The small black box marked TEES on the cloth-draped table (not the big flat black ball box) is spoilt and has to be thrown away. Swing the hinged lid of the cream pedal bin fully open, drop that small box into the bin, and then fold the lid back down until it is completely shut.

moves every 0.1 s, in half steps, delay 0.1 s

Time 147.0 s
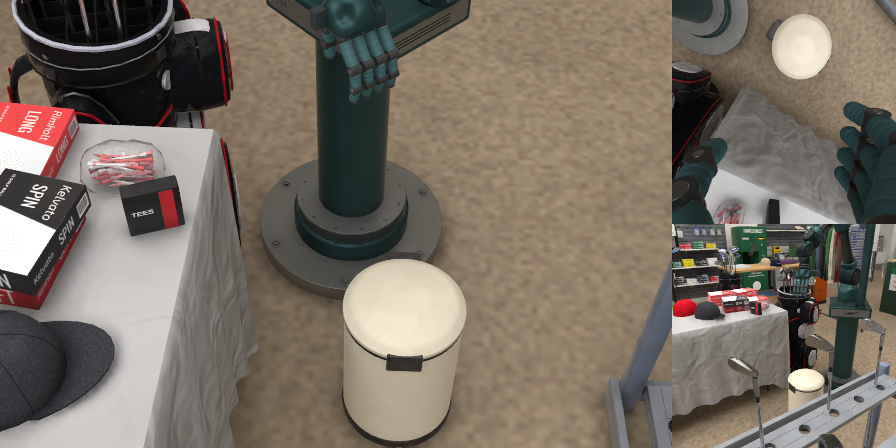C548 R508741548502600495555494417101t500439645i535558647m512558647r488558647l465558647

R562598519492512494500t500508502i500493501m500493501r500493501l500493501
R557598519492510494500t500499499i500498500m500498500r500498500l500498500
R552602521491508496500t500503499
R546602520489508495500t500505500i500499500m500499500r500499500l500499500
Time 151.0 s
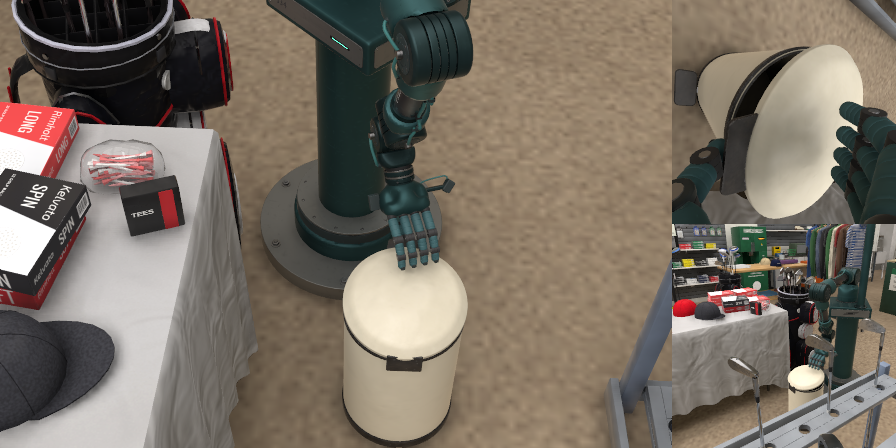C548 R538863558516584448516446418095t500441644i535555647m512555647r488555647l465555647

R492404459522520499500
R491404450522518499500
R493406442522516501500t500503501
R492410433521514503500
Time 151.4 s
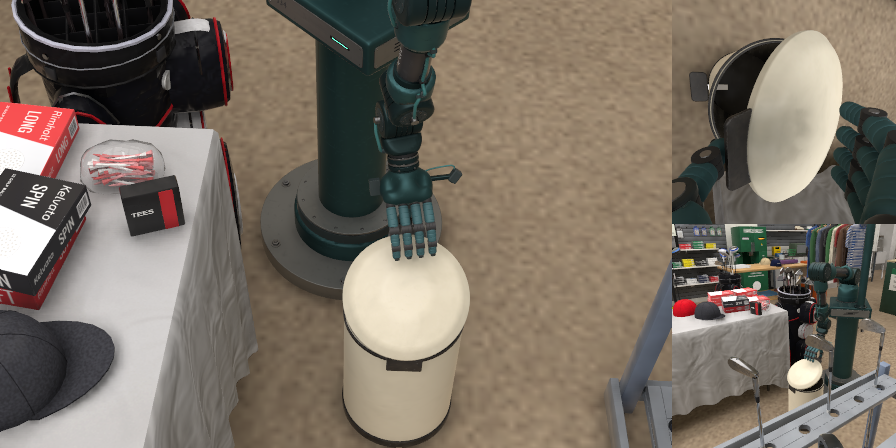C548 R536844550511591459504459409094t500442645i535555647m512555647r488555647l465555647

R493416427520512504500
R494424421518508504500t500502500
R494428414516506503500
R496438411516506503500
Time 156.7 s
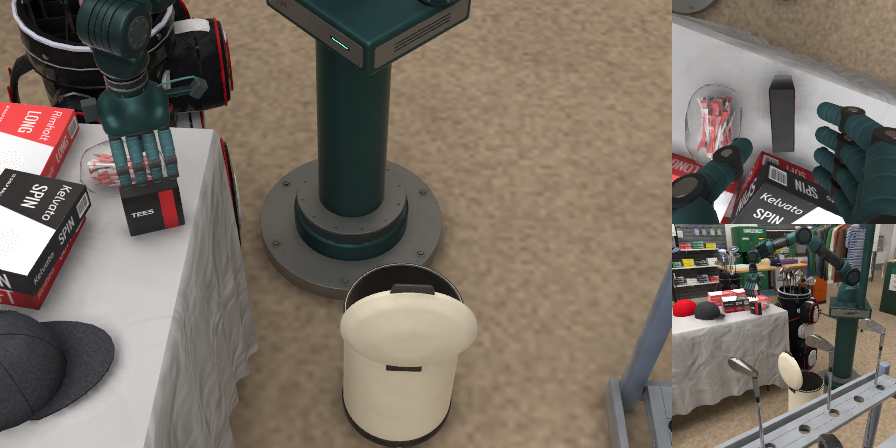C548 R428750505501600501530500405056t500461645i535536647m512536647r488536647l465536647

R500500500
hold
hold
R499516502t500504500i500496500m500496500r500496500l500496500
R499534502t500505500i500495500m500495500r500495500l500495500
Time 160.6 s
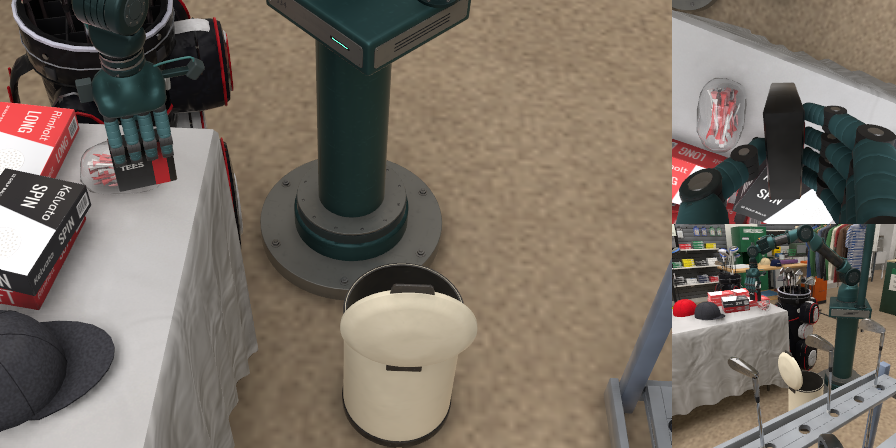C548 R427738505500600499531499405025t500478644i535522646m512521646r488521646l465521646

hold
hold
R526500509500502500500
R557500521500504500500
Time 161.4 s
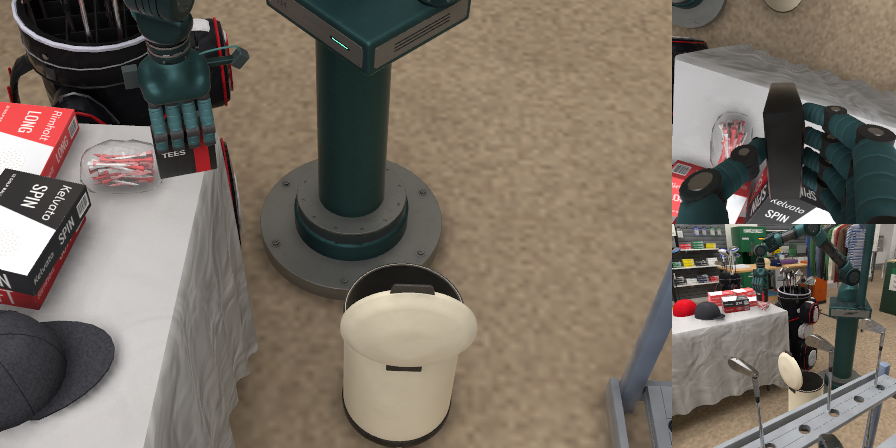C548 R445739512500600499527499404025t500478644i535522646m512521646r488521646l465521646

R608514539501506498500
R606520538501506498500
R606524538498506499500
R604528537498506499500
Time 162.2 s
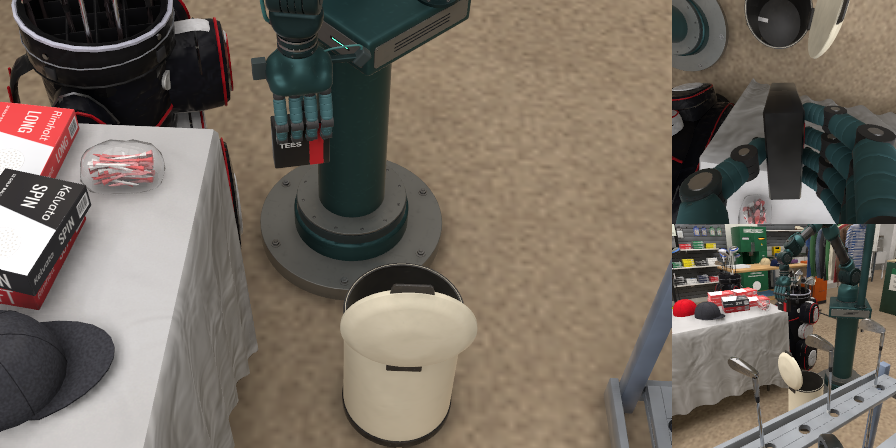C548 R491751528500600498517498401025t500478644i535522646m512521646r488521646l465521646

R589562531498506499500
R586570529498506499500
R578576526498506499500
R575582522499506497500
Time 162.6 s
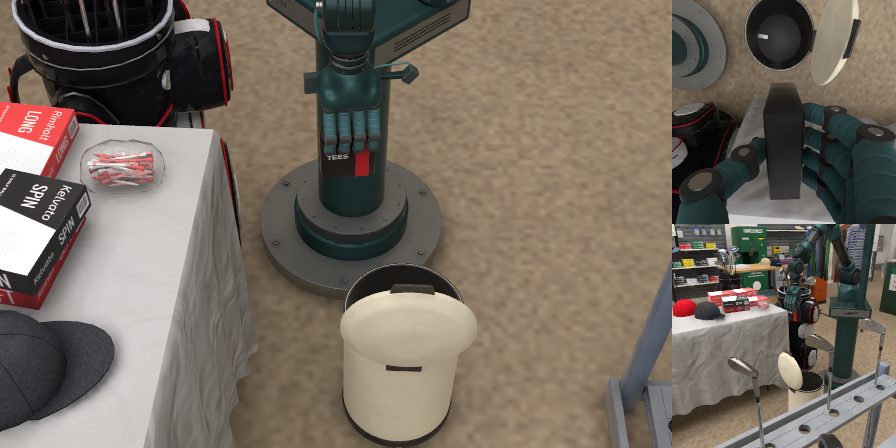C548 R509765533500600497512496401025t500478644i535522646m512521646r488521646l465521646

R569588522499506497500
R562594519498506499500
R554598515498506499500
R549602513498506499500
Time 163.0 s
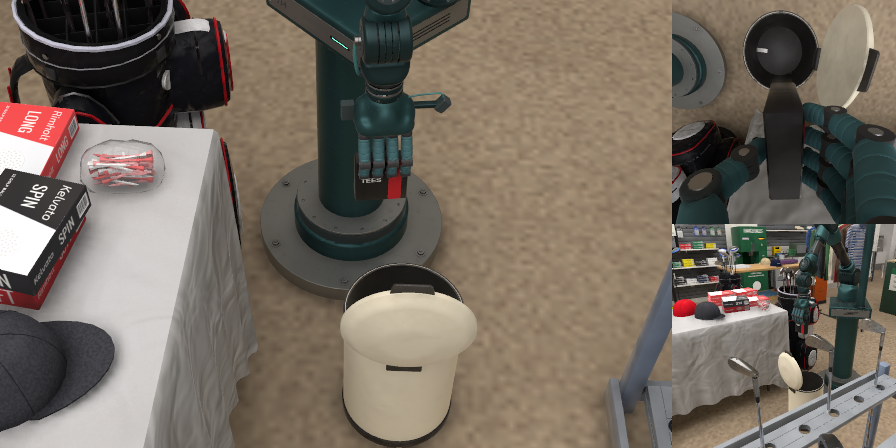C548 R521782537501600496509496400025t500478644i535522646m512521646r488521646l465521646

R542606510
R535608509498504499500
R530610507498504499500
R526610505498506499500
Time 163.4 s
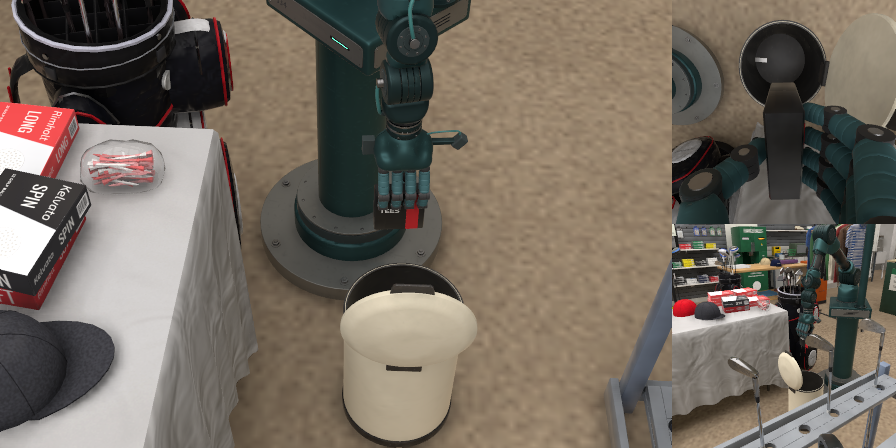C548 R530807539501600495505495400025t500478644i535522646m512521646r488521646l465521646

R521612503
R515612500498504499500
R512614499
R508614497498504499500
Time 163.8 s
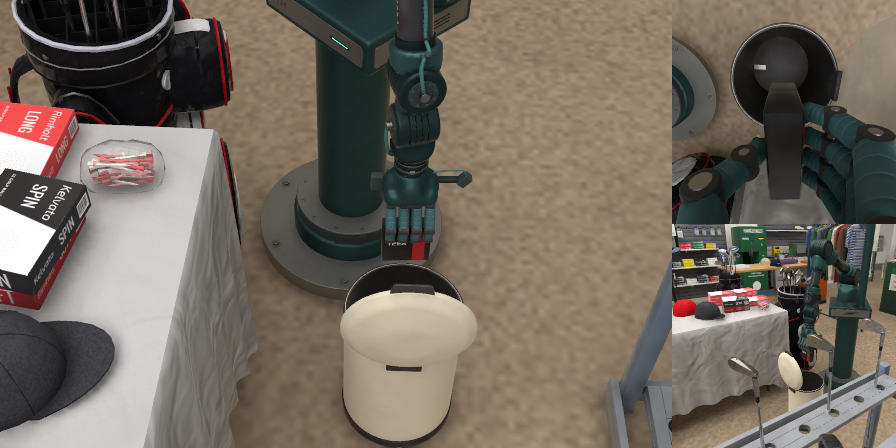C548 R533828539501600495502495400025t500478644i535522646m512521646r488521646l465521646

R504614495
R502614496498504499500
R502614496
R502612495498502499500
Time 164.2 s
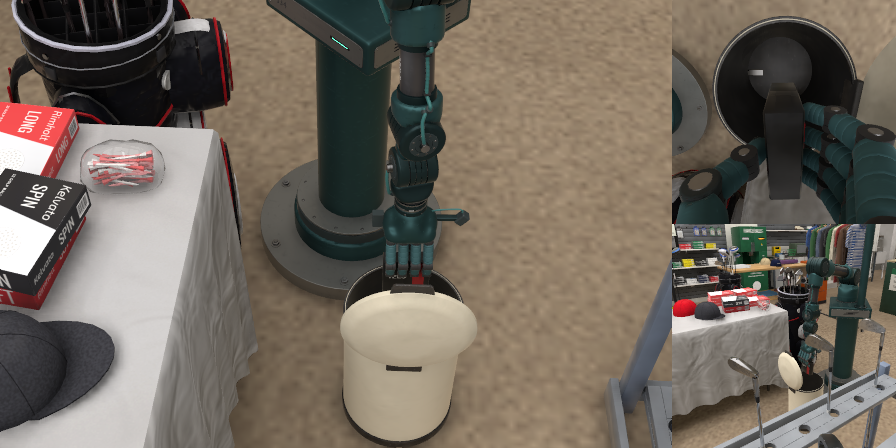C548 R534854538501600494499494400025t500478644i535522646m512521646r488521646l465521646

R502614496498502499500
R500614496498504499500
R500606496
R500596496
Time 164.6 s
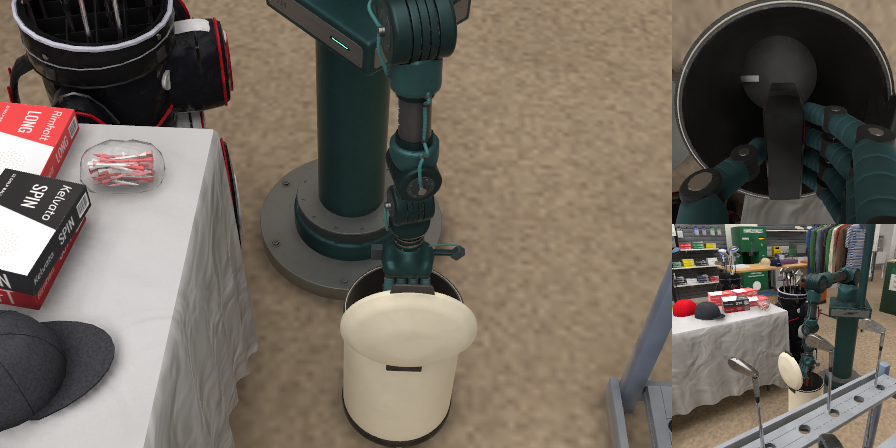C548 R534878537501600494497494400025t500478644i535522646m512521646r488521646l465521646

R502576496498502499500
R502558496
R501534498
hold
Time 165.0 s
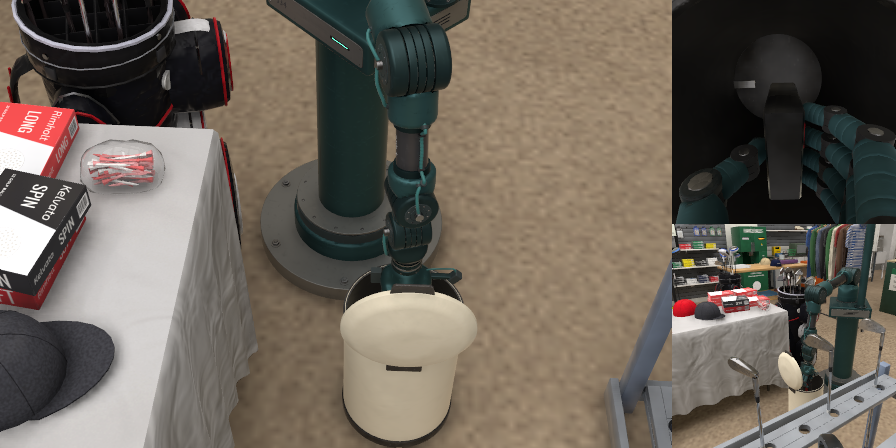C548 R535891536501600494496494400025t500478644i535522646m512521646r488521646l465521646

hold
hold
Rt500506498i500497499m500497499r500497499l500498499
Rt500499500i500499500m500499500r500499500l500499500
Ri500501500m500501500r500501500l500501500
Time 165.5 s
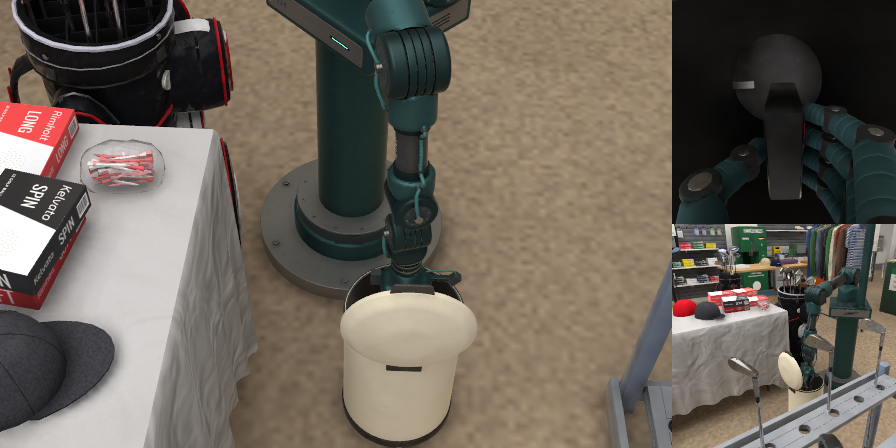C548 R535891536502600493496493400026t500477644i535522647m512522647r488521646l465521646

hold
Rt500500499i500502500m500502500r500502500l500501500
Rt500499500i500502500m500502500l500502500
Rt500495500i500505500m500505500r500505500l500505500
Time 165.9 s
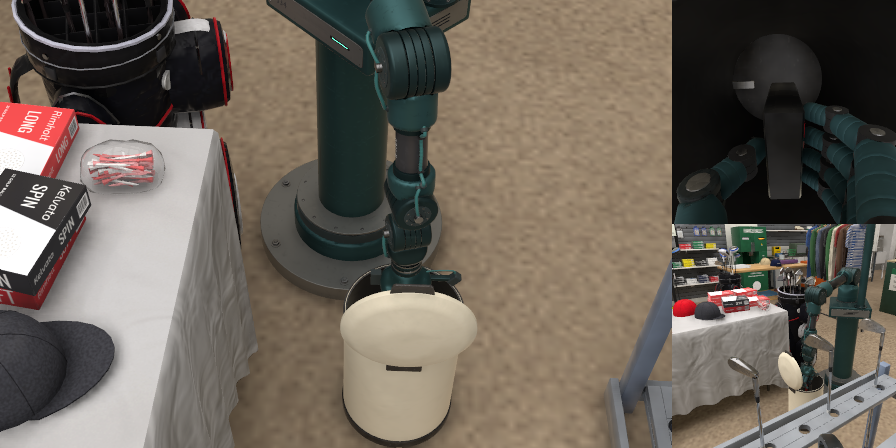C548 R535891536502600493496493400030t500476644i535524647m512524647r488523647l465523646

Rt500493500i500505500m500505500l500506500
Rt500495500i500503500m500503500l500504500
hold
hold
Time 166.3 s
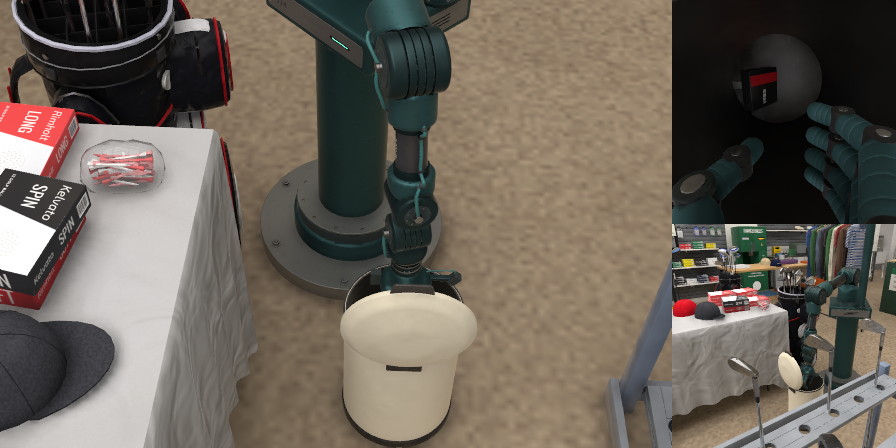C548 R535891536502600493496493400038t500471644i535528647m512528647r488527647l465528647

Rt500499500
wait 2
R499474497
R500444496
R501416494
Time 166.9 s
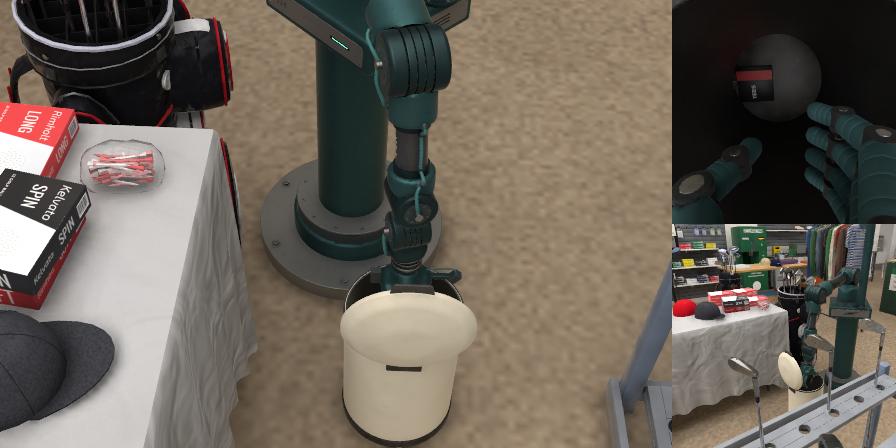C548 R534887536502600493496493400039t500470644i535528647m512528647r488528647l465528647

R500406496500500500500
R499398493
R500394491500500500500
R501390492
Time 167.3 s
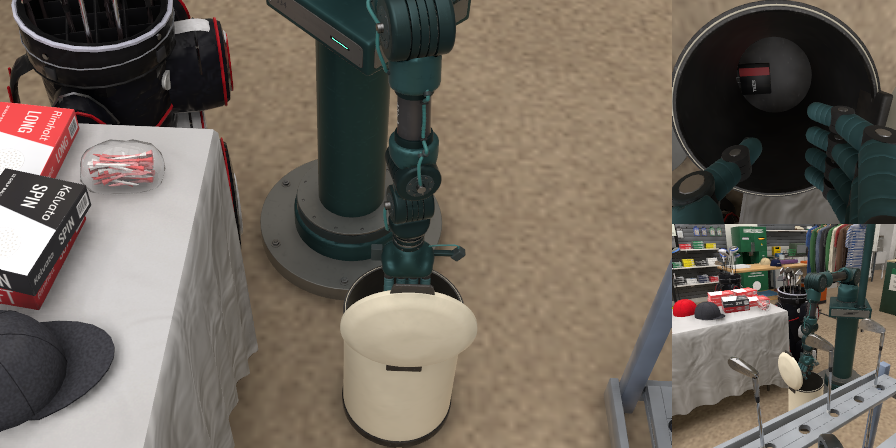C548 R534865535502600492496492400039t500470644i535528647m512528647r488528647l465528647

R501392494500500500500
R499392493
R500392491500500500500
R500392489
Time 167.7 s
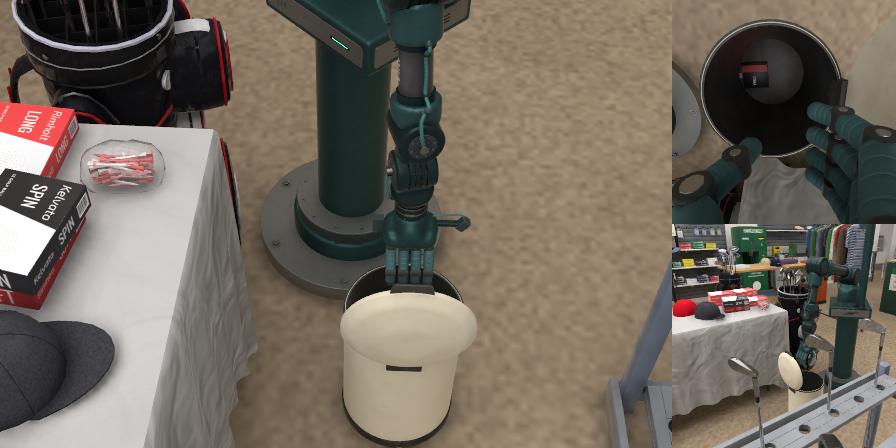C548 R534842533502600492496492400039t500470644i535528647m512528647r488528647l465528647

R500392489499500502500
R499394482
R500396476500500500500
R499400462
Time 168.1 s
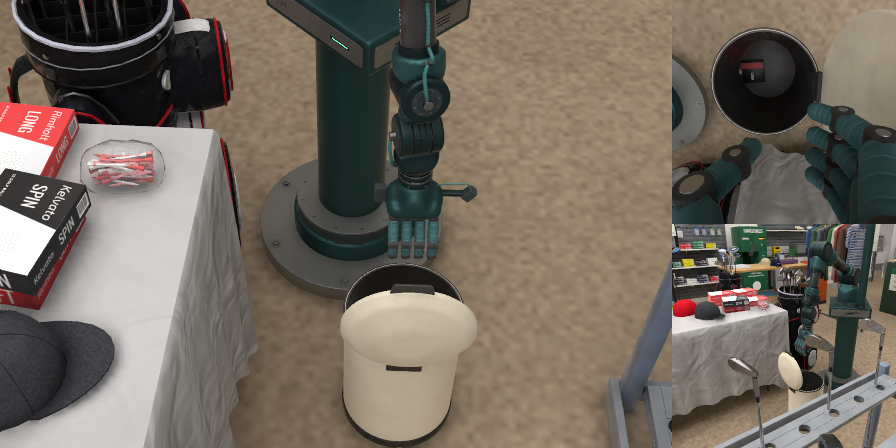C548 R534823530501600491496491401039t500470644i535528647m512528647r488528647l465528647

R499408447500500500500
R497432427
R497458409
R495488397498500499500
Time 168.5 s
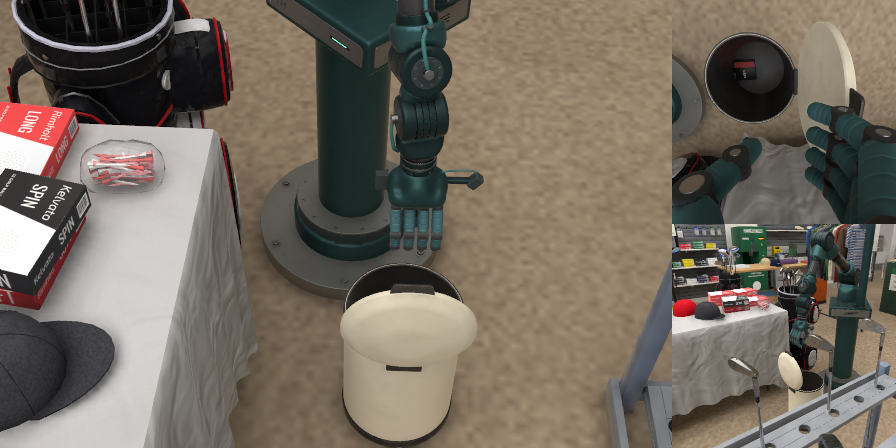C548 R534806518502600491496491401039t500470644i535528647m512528647r488528647l465528647

R496512400
R498540429
R499558458
R498562484
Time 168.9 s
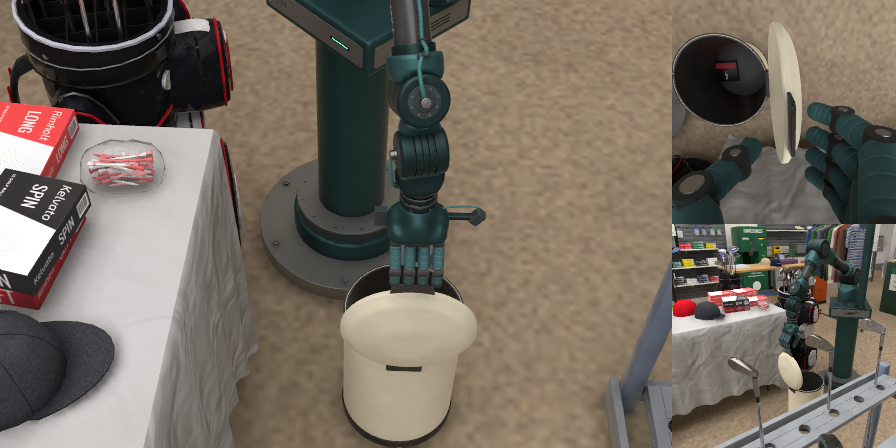C548 R533811500502600490496490401039t500470644i535528647m512528647r488528647l465528647

R499552497
R501528503
hold
hold
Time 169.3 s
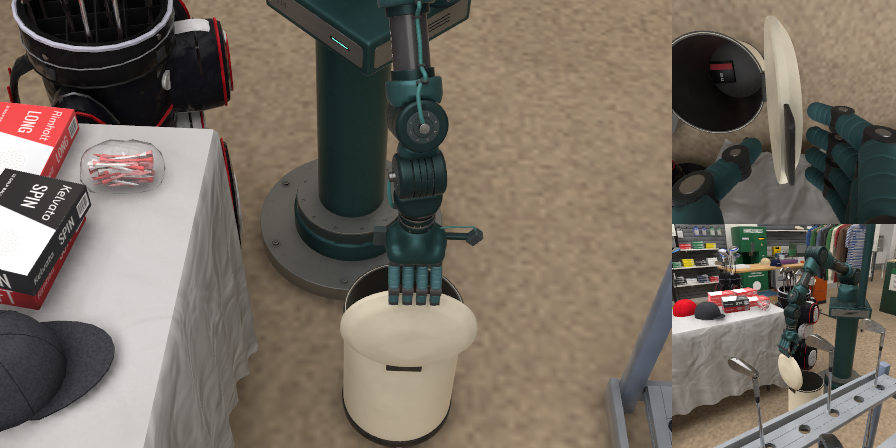C548 R533818500502599490496490401039t500470644i535528647m512528647r488528647l465528647

R500500500
hold
R499500508t500497500i500503500m500503500r500503500l500503500
R500498524498500499500t500493500i500507500m500507500r500507500l500507500
R501498542496500500500t500490500i500510500m500510500r500510500l500510500
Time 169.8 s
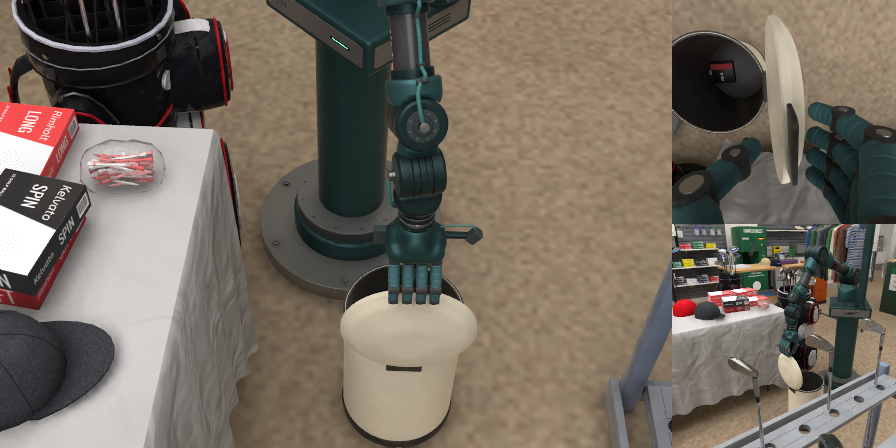C548 R533818502502599489496489401044t500468644i535530647m512530647r488530647l465531647

R502498560494500499500t500488500i500511500m500512500r500511500l500511500
R504502576492500499500t500487500i500512500m500512500r500512500l500511500
R503508591488500497500t500486500i500512500m500512500r500512500l500512500
R504520600486500496500t500488500i500510500m500510500r500510500l500510500
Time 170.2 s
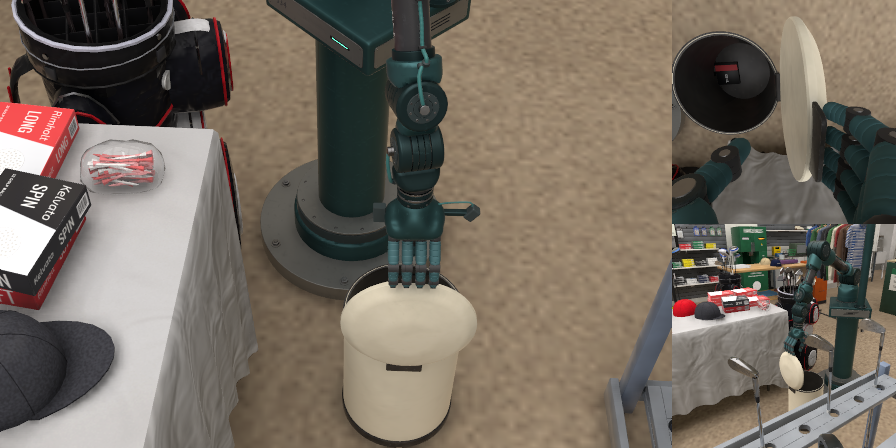C548 R534819516503598483496483402070t500456645i535544647m512544647r488544647l465544647

R504534600485498495500
R504548596485498495500
R502558589485496495500
R505568583484494497500
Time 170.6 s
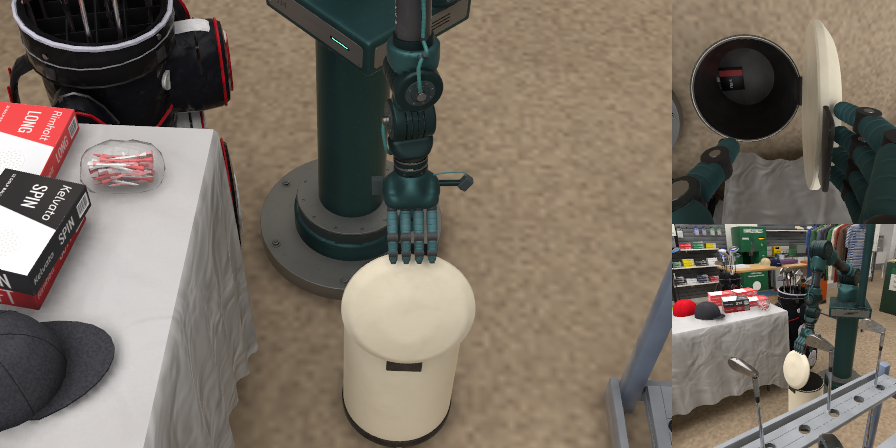C548 R535827536507596472497472404083t500449645i535550647m512550647r488551647l465550647

R505574577484490497500
R505582572483488499500
R505586563481486498500
R508590556479484497500
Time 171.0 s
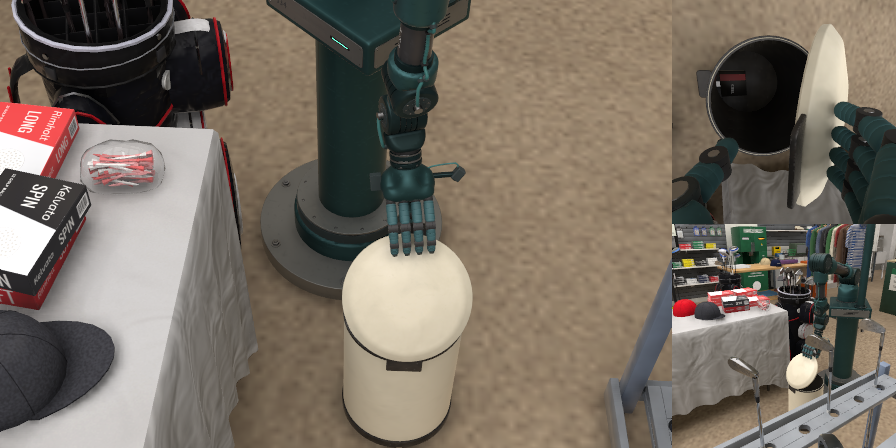C548 R536844550510592461504460408084t500448645i535550647m512550647r488551647l465550647

R509592550478484499500
R508590541479484502500t500499500
R509580530481484503500
R506568522484486502500
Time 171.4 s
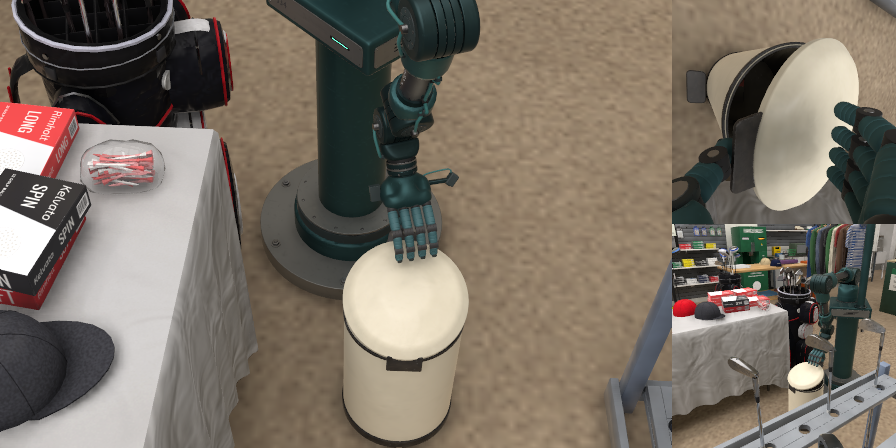C548 R537860558514586451513449415084t500448645i535550647m512550647r488550647l465550647

R504554515487488501500
R502542510488490501500
R502532505490492502500
R503524503493494501500
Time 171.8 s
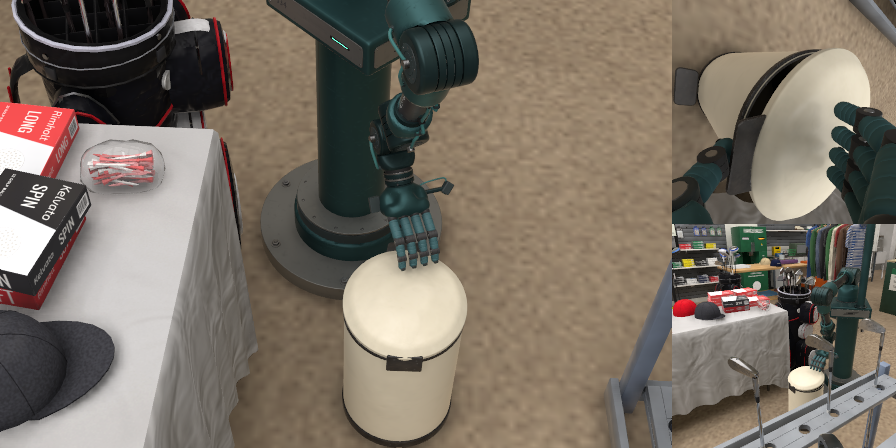C548 R538871561518581444522442422086t500447645i535550647m512550647r488550647l465550647

R502518501496496500500
R502514501496498500500
R502512501497498501500
R502508501497498501500t500502500
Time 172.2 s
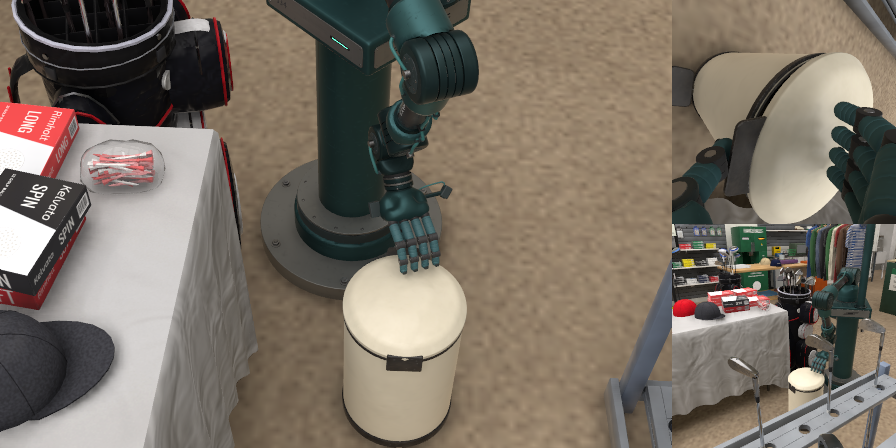C548 R539874562519580442524439424086t500446644i535550647m512550647r488550647l465550647

R500508500
R500508500
R500508500500498500500
R500506500t500502500
